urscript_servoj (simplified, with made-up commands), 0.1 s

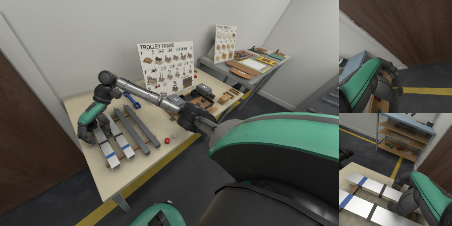R joints 66 30 -49 82 95 -91 -42, 491 -66 788, -35 0 -94, 0 100 0, 38, tips 15 20 124, 24 73 125, 7 74 125, -10 40 66, -21 39 59. L joints -34 61 72 127 65 -86 33, 391 497 929, 0 0 -100, -90 -44 0, 31, tips 15 -24 125, 24 -70 125, 6 -70 125, -10 -40 66, -21 -39 60. Torso joints 157. Base. Head -42 34. Camera 170 -59 1199, 46 -55 -69, -65 -74 16
right: servoj([1.1441, 0.5159, -0.8577, 1.4354, 1.6531, -1.5915, -0.7279])
right: rq_move(154)
right: set_thumb([0.015, 0.020, 0.124])
right: set_index([0.024, 0.073, 0.125])
right: set_middle([0.007, 0.074, 0.125])
right: set_ring([-0.010, 0.040, 0.066])
right: set_little([-0.021, 0.039, 0.059])
left: servoj([-0.5981, 1.0624, 1.2505, 2.2238, 1.1313, -1.5031, 0.5701])
left: rq_move(173)
left: set_thumb([0.015, -0.024, 0.125])
left: set_index([0.024, -0.070, 0.125])
left: set_middle([0.006, -0.070, 0.125])
left: set_ring([-0.010, -0.040, 0.066])
left: set_little([-0.021, -0.039, 0.060])
set_torso([0.157])
set_base([0.000, 0.000, 0.0000])
set_head([-0.7325, 0.5963])

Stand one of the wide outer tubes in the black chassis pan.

right: rq_move(162)
right: set_thumb([0.015, 0.022, 0.124])
right: set_index([0.024, 0.070, 0.125])
right: set_middle([0.007, 0.072, 0.125])
right: set_little([-0.021, 0.039, 0.060])
left: set_thumb([0.015, -0.023, 0.125])
left: set_ring([-0.009, -0.040, 0.066])
